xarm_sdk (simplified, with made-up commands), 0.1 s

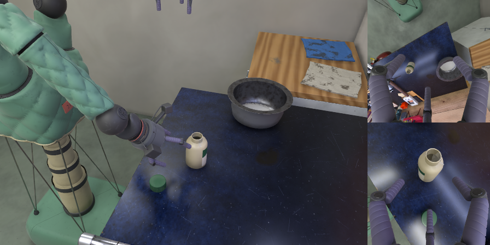R 646 -188 1005, 48 48 -73, 86 -14 48, 102. L 553 139 1304, 0 0 -100, 0 100 0, 102. Camera 848 -783 1628, -22 74 -64, 96 28 0
right.set_servo_cartesian([645.8, -187.9, 1004.5, 146.5, -29.0, 98.8])
right.set_gripper_position(849)
left.set_servo_cartesian([553.4, 138.6, 1304.3, 179.9, -0.1, 180.0])
left.set_gripper_position(850)

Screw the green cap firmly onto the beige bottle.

right.set_servo_cartesian([638.9, -202.4, 1008.7, 149.3, -13.1, 114.4])
left.set_servo_cartesian([554.2, 138.7, 1304.0, 180.0, -0.1, 180.0])
